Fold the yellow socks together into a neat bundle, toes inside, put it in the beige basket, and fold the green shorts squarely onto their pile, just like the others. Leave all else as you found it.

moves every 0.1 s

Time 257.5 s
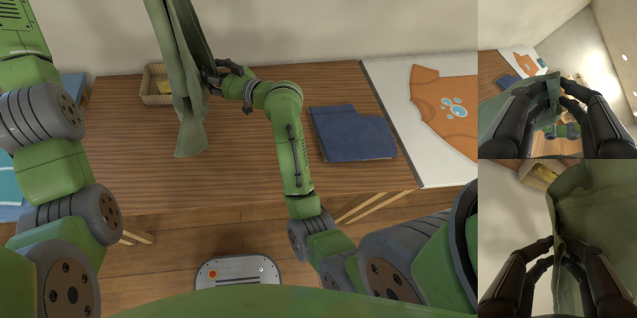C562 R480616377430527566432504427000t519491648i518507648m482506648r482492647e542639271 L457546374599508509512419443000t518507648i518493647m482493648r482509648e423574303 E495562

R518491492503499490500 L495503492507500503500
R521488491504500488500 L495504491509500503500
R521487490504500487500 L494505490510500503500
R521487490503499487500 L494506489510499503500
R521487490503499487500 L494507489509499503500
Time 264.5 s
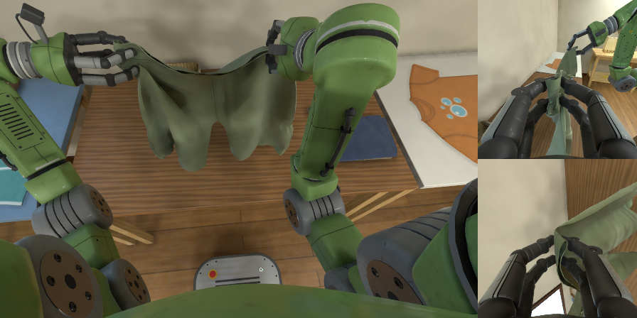C562 R520579354483557580496581442000t519491648i518507647m482506648r482492647e537617282 L446579346593521530530500405000t518507648i518493647m482493648r482509648e425608275 E495562

hold
hold
hold
hold
hold
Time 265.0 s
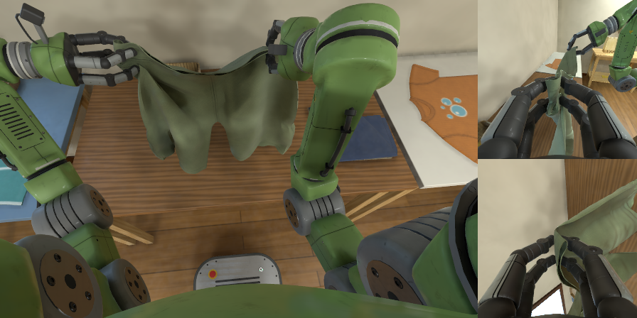C562 R520579354483557580496581442000t519491648i518507647m482506648r482492647e537617282 L446579346593521530530500405000t518507648i518493647m482493648r482509648e425608275 E495562

hold
hold
hold
hold
hold
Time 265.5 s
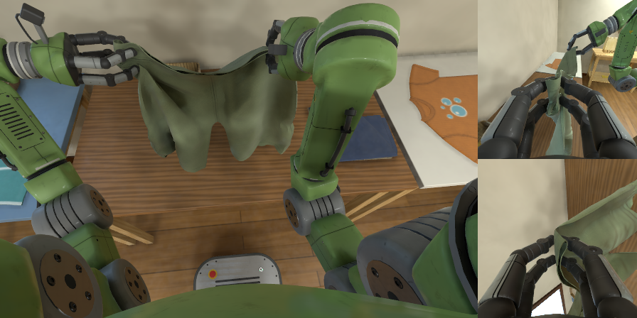C562 R520579354483557580496581442000t519491648i518507647m482506648r482492647e537617282 L446579346593521530530500405000t518507648i518493647m482493648r482509648e425608275 E495562

hold
hold
hold
R503498498 L499499499500501499500
R505498498499501499500 L498499499500502499500
R507497498498501498500 L497499499501502499500
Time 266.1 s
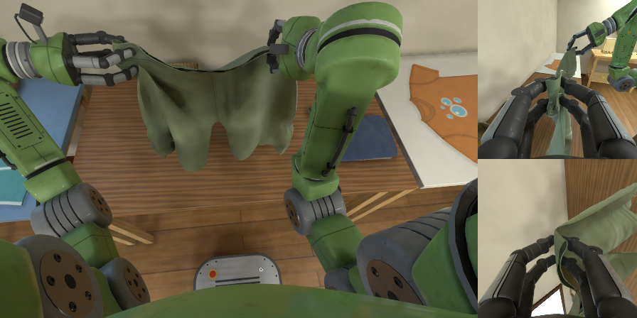C562 R521579354484558580496581441000t519491648i518507647m482506648r482492647e537617282 L445579347594520528529499404000t518507648i518493647m482493648r482509648e424608276 E495562

R508497498498500498500 L496499498501502499500
R508497498499500498500 L496499498501503499500
R508497498499500498500 L497499498500503499500
R508497499499500498500 L497499499500502499500
R507498499499500498500 L497499499501502499500
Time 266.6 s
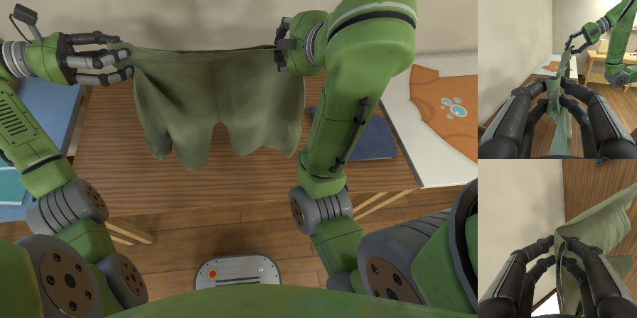C562 R524578353486561578499579439000t519491648i518507647m482506648r482492647e539613282 L443579346595517524525500403000t518507648i518493647m482493648r482509648e422607277 E495562

hold
hold
hold
hold
hold
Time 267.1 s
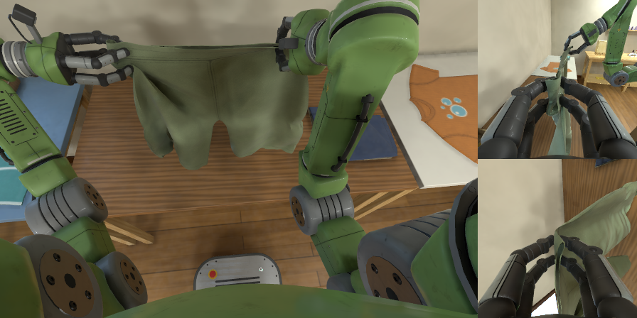C562 R525578353486561578500579438000t519491648i518507647m482506648r482492647e539613282 L443579346596516523524500403000t518507648i518493647m482493648r482509648e422607277 E495562

hold
hold
hold
hold
hold
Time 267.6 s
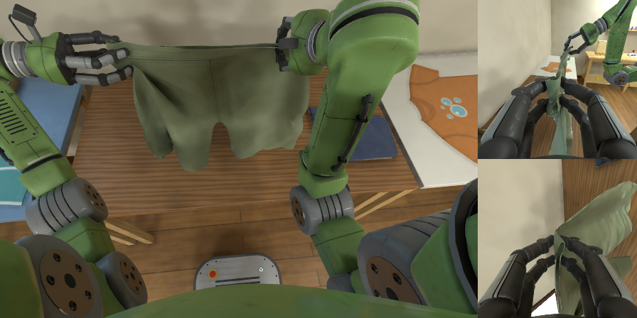C562 R525578353486561578500579438000t519491648i518507647m482506648r482492647e539613282 L443579346596516523524500403000t518507648i518493647m482493648r482509648e422607277 E495562

hold
hold
hold
hold
hold
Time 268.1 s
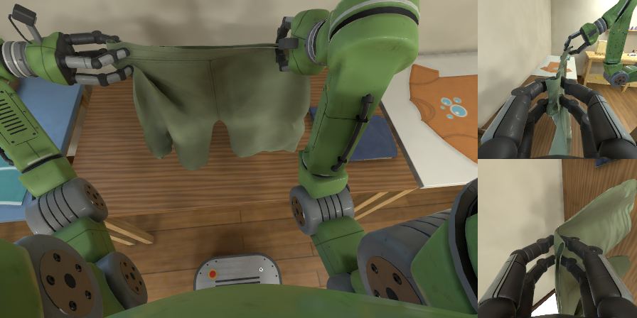C562 R525578353486561578500579438000t519491648i518507647m482506648r482492647e539613282 L443579346596516523524500403000t518507648i518493647m482493648r482509648e422607277 E495562

hold
hold
hold
hold
hold
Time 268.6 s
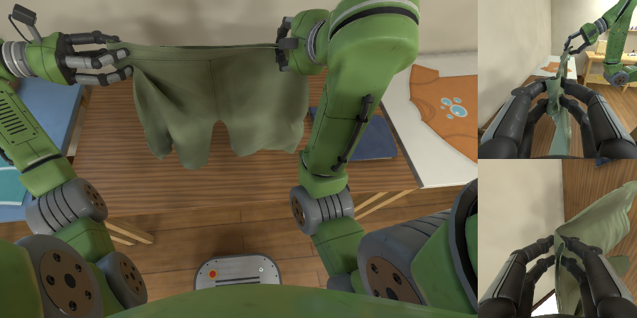C562 R525578353486561578500579438000t519491648i518507647m482506648r482492647e539613282 L443579346596516523524500403000t518507648i518493647m482493648r482509648e422607277 E495562

hold
R501499498
R498499498
R497499498
R497499498e498498497
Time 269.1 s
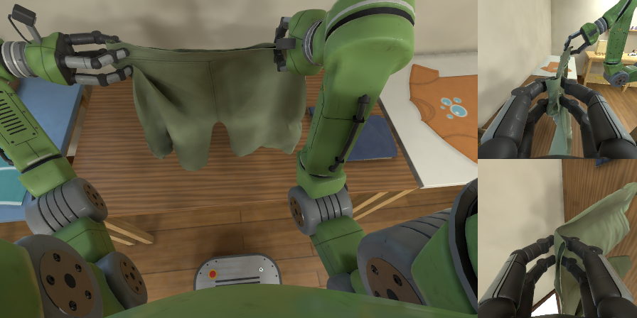C562 R523578353487561578500579438000t519491648i518507647m482506648r482492647e538613282 L443579346596516523524500403000t518507648i518493647m482493648r482509648e422607277 E495562

R498499498
hold
hold
hold
hold
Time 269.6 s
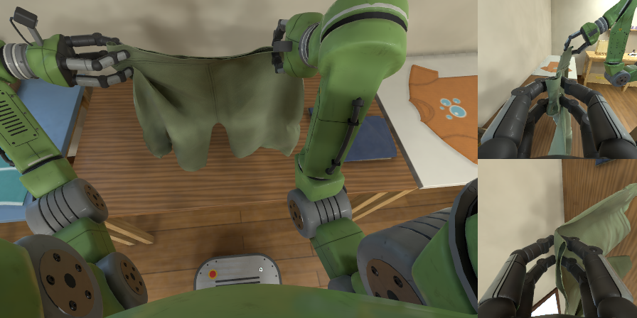C562 R523579353487561578500579438000t519491648i518507647m482506648r482492647e538613281 L442580346596517523524500403000t518507648i518493647m482493648r482509648e422607277 E495562

R501499499 Lt500488492i500520489m500521487r500479488
Lt500496496i500503497m500493499r500506499
Lr500507499
Li500504496m500493499r500507499
Lm500493499r500508500
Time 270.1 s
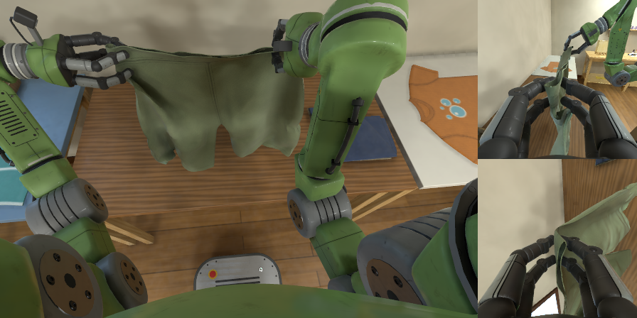C562 R523579353487561578500579438000t519491648i518507647m482506648r482492647e538613281 L442580346596517523524500403001t518508647i518491646m482487647r482514646e422607277 E495562

Li500506497m500492499r500509500
Lm500491500r500510500
Lm500490501r500510501
Lm500489501r500509501
Lm500491500r500506500
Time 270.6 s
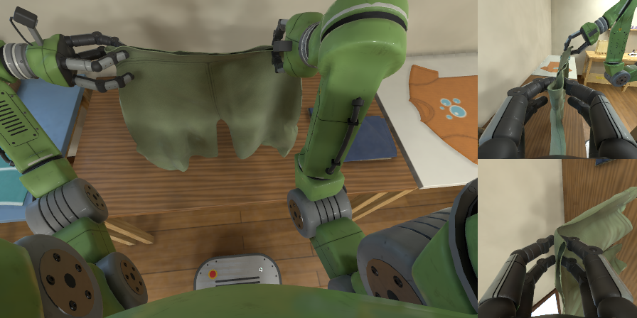C562 R523579353487561578500579438000t519491648i518507647m482506648r482492647e538613281 L442580346596517523524500403001t518507646i518491645m482475647r482527647e422607277 E495562

hold
hold
Lr500501500
hold
hold
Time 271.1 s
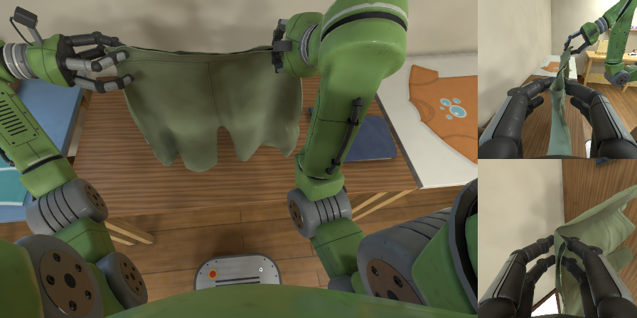C562 R523579353487561578500579438000t519491648i518507647m482506648r482492647e538613281 L442580346596517523524500403001t518507646i518491645m482469646r482531647e422607277 E495562

hold
hold
hold
hold
hold
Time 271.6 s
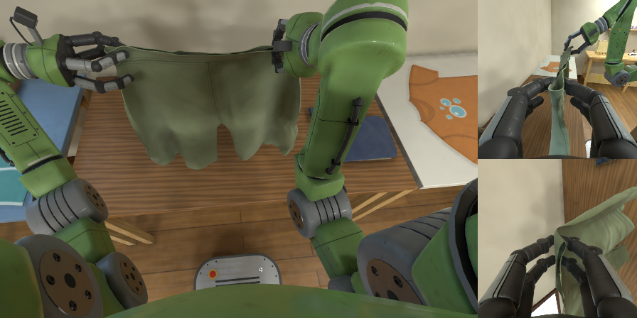C562 R523579353487561578500579438000t519491648i518507647m482506648r482492647e538613281 L442580346596517523524500403001t518507646i518491645m482469646r482531647e422607277 E495562

hold
hold
hold
hold
hold
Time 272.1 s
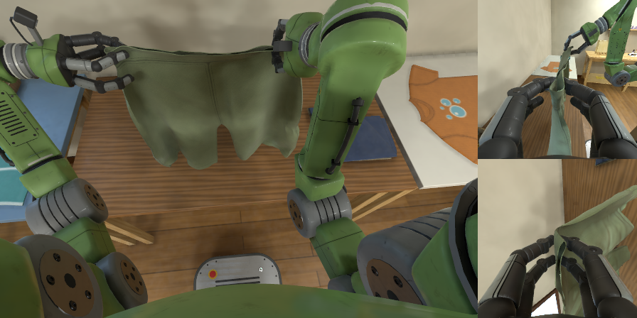C562 R523579353487561578500579438000t519491648i518507647m482506648r482492647e538613281 L442580346596517523524500403001t518507646i518491645m482469646r482531647e422607277 E495562

hold
hold
hold
hold
hold
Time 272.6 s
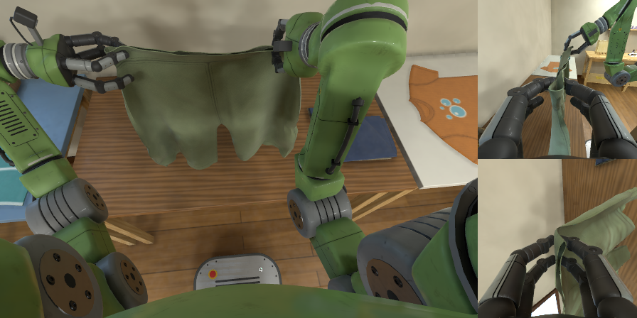C562 R523579353487561578500579438000t519491648i518507647m482506648r482492647e538613281 L442580346596517523524500403001t518507646i518491645m482469646r482531647e422607277 E495562

Lt500493497i500508496m500507500r500492500
Lt500484490i500513494m500509501r500490500
Lm500515496r500485496
Lt500484490i500514493m500515495r500485495
Lm500515495r500485495
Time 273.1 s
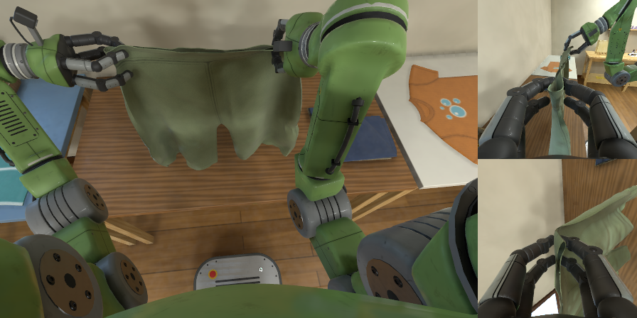C562 R523579353487561578500579438000t519491648i518507647m482506648r482492647e538613281 L442580346596517523524500403000t518506645i518491645m482480645r482519645e422607277 E495562

Lm500514494r500486494
Lm500513494r500486493
Lm500513494r500487493
hold
hold
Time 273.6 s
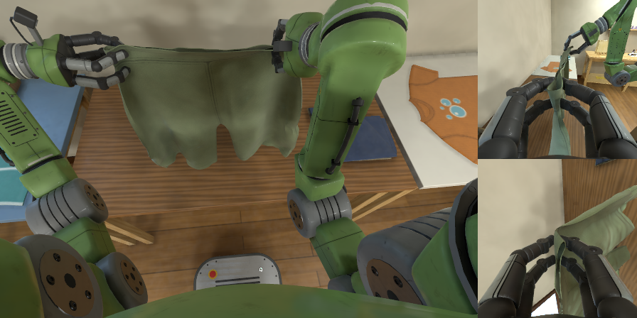C562 R523579353487561578500579438000t519491648i518507647m482506648r482492647e538613281 L442580346596517523524500403000t518506645i518490645m482491641r482507640e422607277 E495562

hold
hold
hold
hold
hold
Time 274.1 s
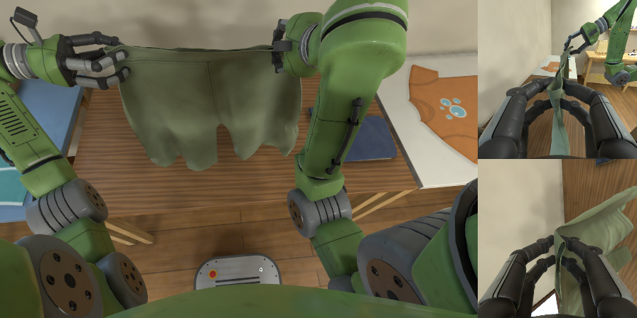C562 R523579353487561578500579438000t519491648i518507647m482506648r482492647e538613281 L442580346596517523524500403000t518506645i518490645m482492641r482508640e422607277 E495562

B497500500
B487500500
B473500500
B460500500
B450500500
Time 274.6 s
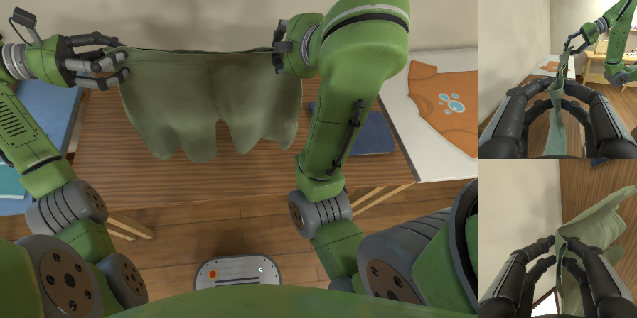C563 R523579352487562578500578438000t519491648i518507647m482506648r482492647e539613276 L443580345596517523524500403000t518506645i518490645m482491641r482507640e423607273 E495562

B442500500
B438500499
B437500499
L500501503499500500500 B441500500
B448500500
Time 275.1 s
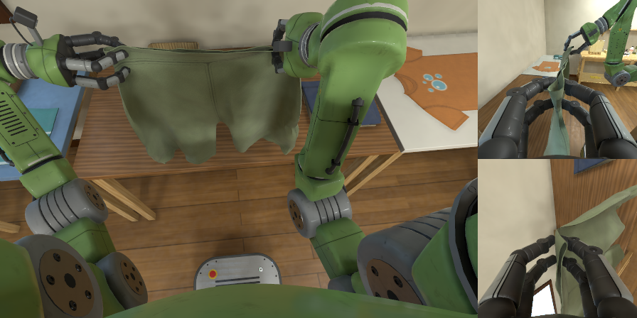C562 R523579354487561578500579439000t519491648i518507647m482506648r482492647e538613279 L442580347596517523524500403000t518506645i518490645m482491641r482507640e422607276 E495562

B458500500
L501500502 B470500500
B483500500
hold
hold
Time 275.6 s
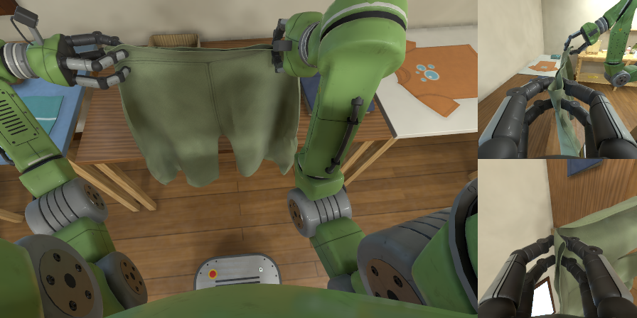C562 R523578354487561578500579439000t519491648i518507647m482506648r482492647e538614283 L442579347596517523524500403000t518506645i518490645m482492641r482508640e422607280 E495562

Lm500513494
hold
hold
hold
hold
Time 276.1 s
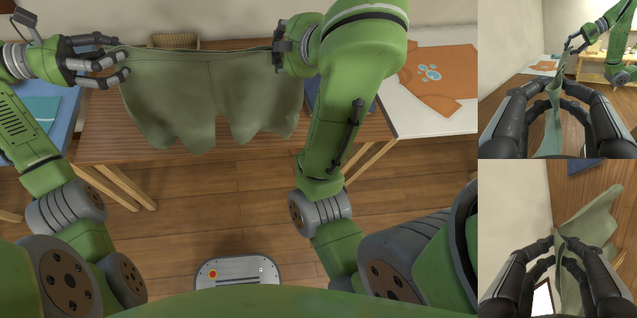C562 R523579353487561578500579438000t519491648i518507647m482506648r482492647e538613280 L443580346596517523524500403000t518506645i518490645m482492641r482508641e422607277 E495562

hold
hold
hold
hold
hold
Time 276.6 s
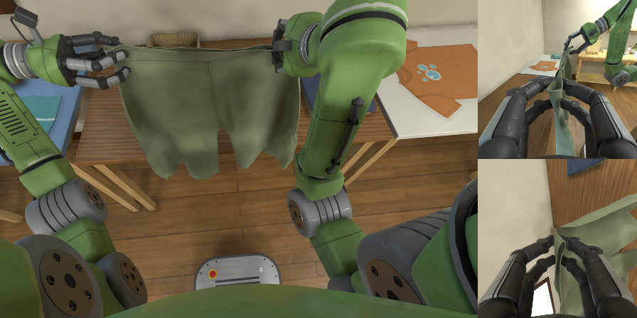C562 R523579353487561578500579438000t519491648i518507647m482506648r482492647e538613280 L443580346596517523524499403000t518506645i518490645m482492641r482508641e422607277 E495562

hold
hold
hold
hold
hold
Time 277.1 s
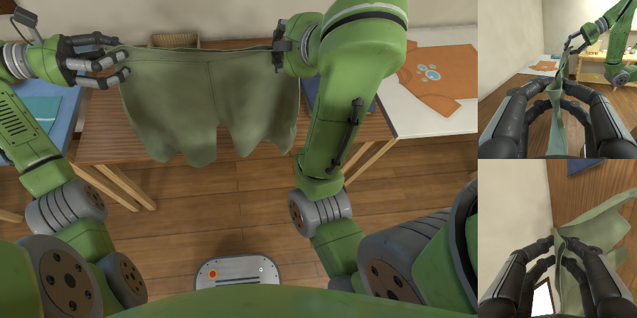C562 R523579353487561578500579438000t519491648i518507647m482506648r482492647e538613281 L442580346596517523524500403000t518506645i518490645m482492641r482508641e422607277 E495562

hold
hold
hold
hold
hold
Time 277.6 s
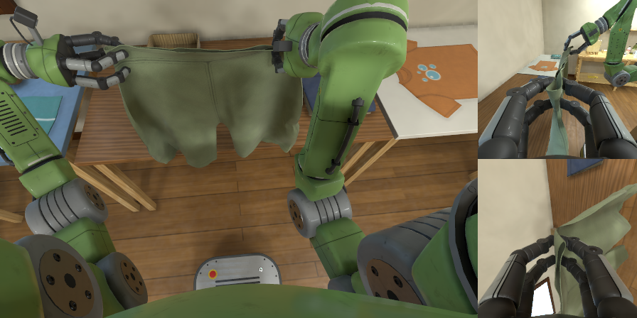C562 R523579353487561578500579438000t519491648i518507647m482506648r482492647e538613281 L442580346596517523524500403000t518506645i518490645m482492641r482508641e422607277 E495562

hold
hold
hold
hold
R501499498
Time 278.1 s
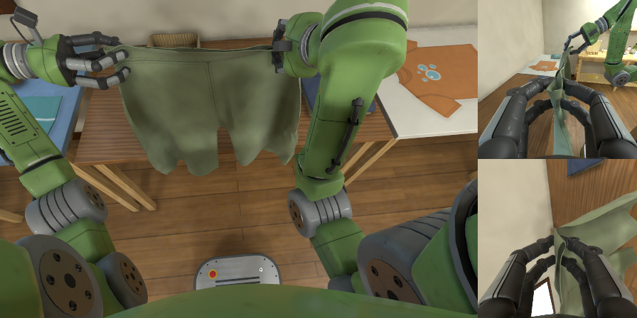C562 R523579353487561578500579438000t519491648i518507647m482506648r482492647e538613281 L442580346596517523524500403000t518506645i518490645m482492641r482508641e422607277 E495562

hold
hold
hold
hold
hold
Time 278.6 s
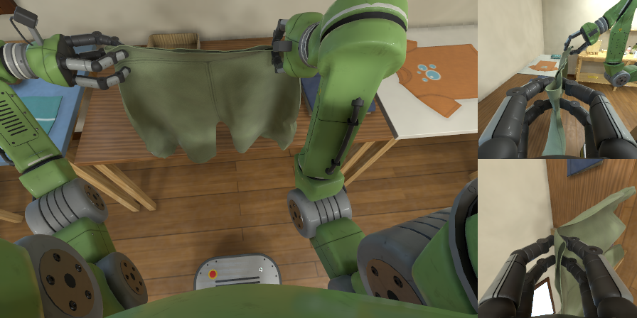C562 R523579353487561578500579438000t519491648i518507647m482506648r482492647e538613281 L442580346596517523524500403000t518506645i518490645m482492641r482508641e422607277 E495562

hold
hold
hold
hold
hold
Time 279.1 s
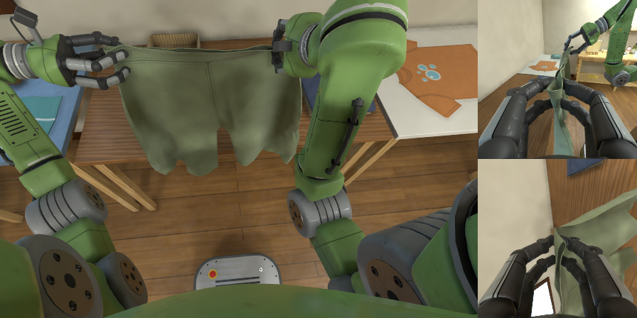C562 R523579353487561578500579438000t519491648i518507647m482506648r482492647e538613281 L442580346596517523524500403000t518506645i518490645m482492641r482508641e422607277 E495562

hold
hold
hold
hold
hold
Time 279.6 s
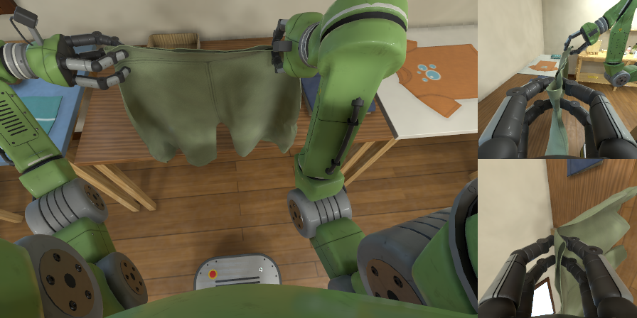C562 R523579353487561578500579438000t519491648i518507647m482506648r482492647e538613281 L442580346596517523524500403000t518506645i518490645m482492641r482508641e422607277 E495562

hold
hold
hold
hold
hold
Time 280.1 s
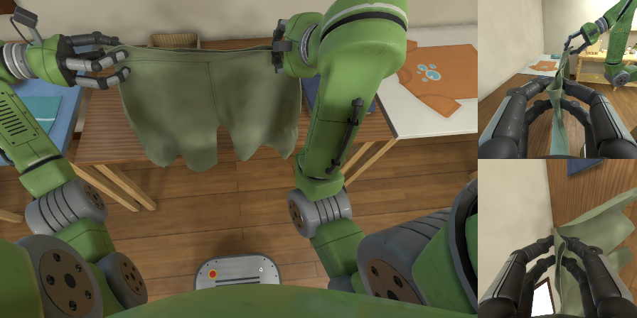C562 R523579353487561578500579438000t519491648i518507647m482506648r482492647e538613281 L442580346596517523524500403000t518506645i518490645m482492641r482508641e422607277 E495562

hold
hold
hold
hold
hold
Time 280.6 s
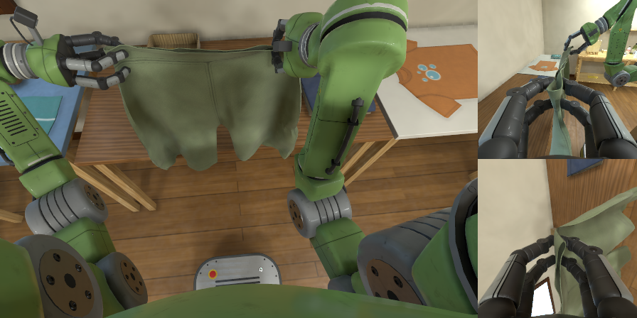C562 R523579353487561578500579438000t519491648i518507647m482506648r482492647e538613281 L442580346596517523524500403000t518506645i518490645m482492641r482508641e422607277 E495562

hold
R501502498 L501503498499500500500
R501505498499500500500 L501507497498500500500
R501509497497500500500 L501511497497500499500
R502512497497500499500e504503491 L501515496496500499500
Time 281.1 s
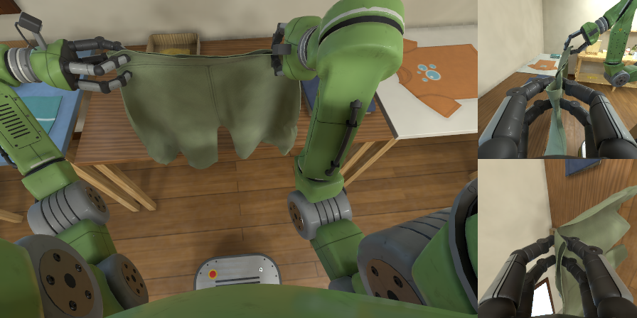C562 R523581353487563577500577437000t519491648i518507647m482506648r482492647e539614279 L443583346596517523524497403000t518506645i518490645m482492641r482508641e423608276 E495562

R502515497497500499500e504503488 L501520496495500500500
R502516496496500499500 L501523496494500500500
R502520496495500499500 L500527495493500499500
R501523496494500499500 L500530495492500499500
R501524497494500499500 L500531496492499499500
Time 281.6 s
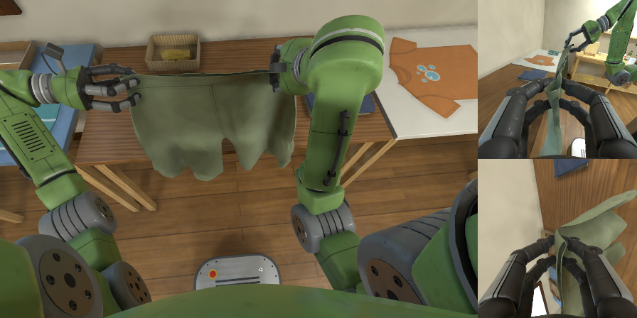C562 R523593352488569571501572430000t519491648i518507647m482506648r482492647e540618274 L442598344596518521524485404000t518506645i518490645m482492641r482508641e425613273 E495562

R501525497494499499500 L501532496491499499500
R502526496494499499500 L501532495491500500500
R502525496494500499500 L501531495491500500500
R502525496493500499500 L501530496491500499500
R501525496493500498500 L500530496491500499500
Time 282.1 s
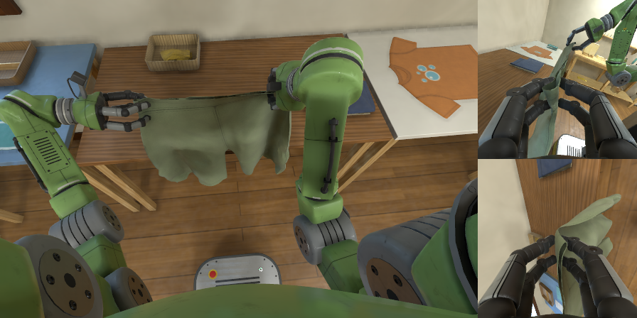C562 R523605350489576564503564424000t519491648i518507647m482506648r482492647e542622269 L443613343596519519524471408000t518506645i518490645m482492641r482508641e427617270 E495562

R501525497494500498500 L500529496491499499500
R501525497494499499500 L500528496491499500500
R502524497494499499500 L500526497491499500500
R502524497494500499500 L500526497491499500500
R501524497493500499500 L500525498490499501500
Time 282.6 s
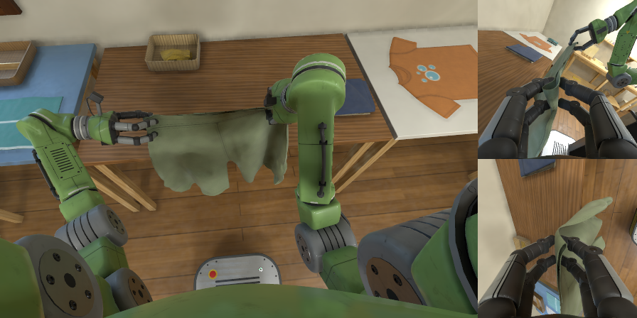C562 R523620349490583554505555417000t519491648i518507647m482506648r482492647e543626266 L443629341596521517525455414000t518506645i518490645m482492641r482508641e428620269 E495562

R501525498493500499500 L500525498489498502500
R501524498493500499500 L500523498489498502500
R502524498493500498500 L501523497489498502500
R502524498492500498500 L501522498489498502500
R501524499491500498500 L500522498489498502500
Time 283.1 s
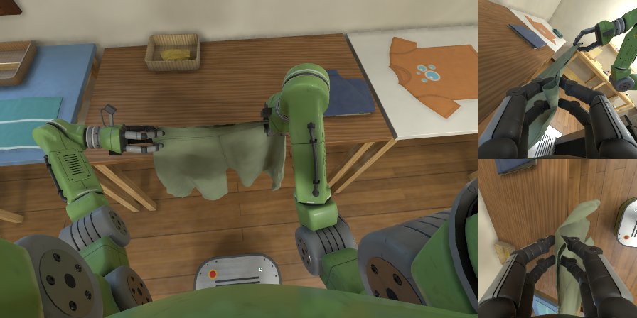C562 R523635348493591541507541409000t519491648i518507647m482506648r482492647e543627265 L443644341595526515529438427000t518506645i518490645m482492641r482508641e429623269 E495562

R501524499491500499500 L500521498489498502500
R501523498491500499500 L500521498489498502500
R501523498491500498500 L500521498489498503500
R501523499491500498500r500539472 L500519498490498503500
R501524499491500499500 L500519498490498502500
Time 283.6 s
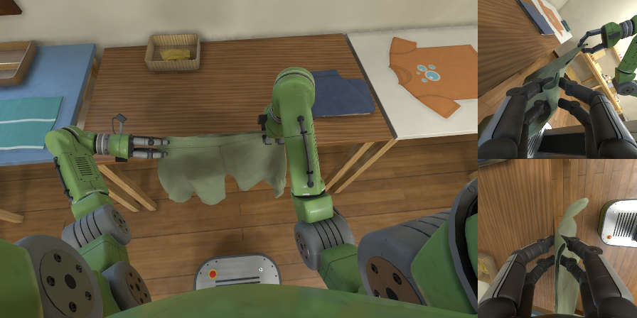C562 R523648348496597524508525403000t519491648i518507647m482506648r482492647e543627268 L443656340594533512533426442000t518506645i518490645m482492641r482508641e428625270 E495562

R501523499492500499500 L500519498489498502500
R501523499492500498500 L500519499489498502500i500514493
R501523499491500498500 L500518499489497503500
R501522499491500498500 L500518499490496504500
R501522500491500498500 L500517500491496505500
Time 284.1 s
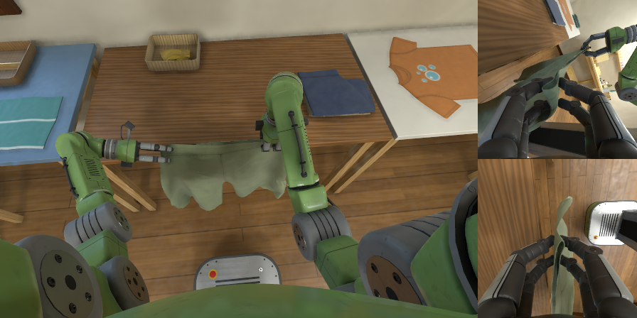C562 R523660347498600510508510401000t519492648i518507648m482506648r482492647e542626272 L443666340592537509538418458000t518505645i518490644m482492641r482508641e428626272 E495562

R501522500491500499500 L500516501491496505500
R501521501491500499500 L500516502491495505500
R501521503492500499500 L500516503491495505500
R501521504492500499500 L500515504491495505500
R501520505492500500500 L499514504491495505500
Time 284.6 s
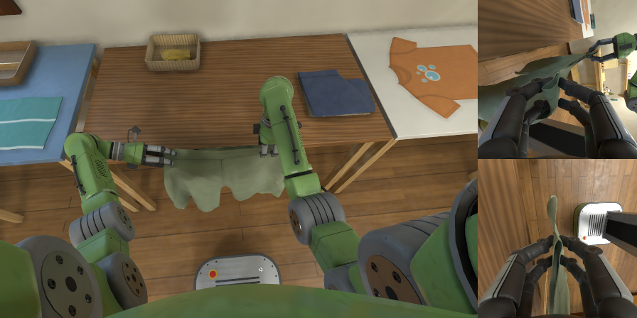C562 R523674348501600491508491401000t519492648i518507648m482506648r482492647e540626280 L443676342588547509548415477000t518505645i518490644m482492641r482507640e428628273 E495562

R501518506492500500500 L499513504492496505500
R501516506493500499500 L499511504493496505500
R501514505494500499500 L499510503493496504500
R501512504495500499500 L499507503494497504500
R501509503496500500500 L499505502496498503500
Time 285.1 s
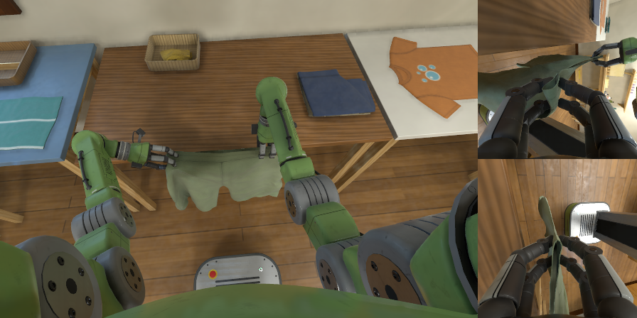C562 R523683351502597478508478403000t519492648i518507648m482506648r482492647e539624289 L443683344583555507555417492000t518505645i518490644m482492641r482507640e428628275 E495562

R501506502497500500500 L499503502497498502500
R502504502498500500500i500458470 L500502501498498502500
R502502501
hold
hold
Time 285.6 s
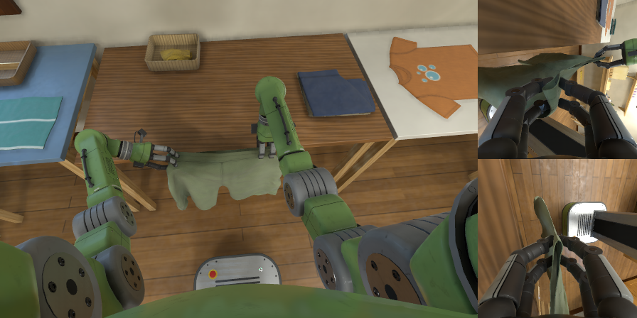C562 R523685352501597474508474404000t519492648i518507648m482506648r482492647e539623292 L443685344582557507557418496000t518505645i518490644m482492641r482507640e429628276 E495562

hold
hold
hold
hold
L499498499500500500500
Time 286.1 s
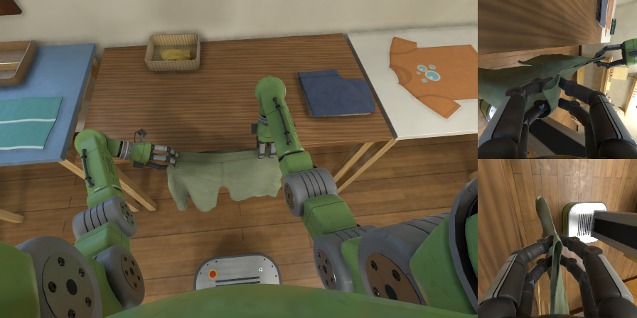C562 R523685352501597474508474404000t519492648i518507648m482506648r482492647e539624292 L443685344582557507557418496000t518505645i518490644m482492641r482507640e429628276 E495562

B503500500
B510500500
B519499500
B528499501
B536499501
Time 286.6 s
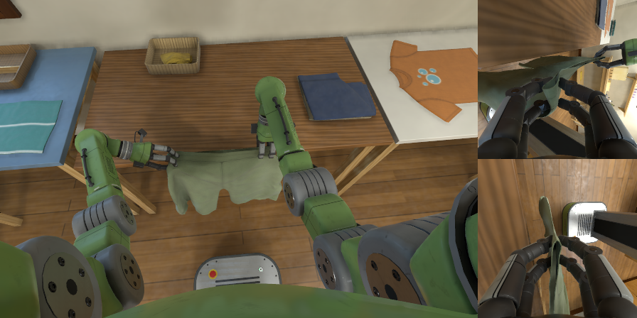C562 R523685353501597475508475404000t519492648i518507648m482506648r482492647e538624295 L443685346582557507557418496000t518505645i518490644m482492641r482507640e428628278 E495562

B542498501
R501500501 B547498500
B551498501
B552498501
L499497499 B552498501
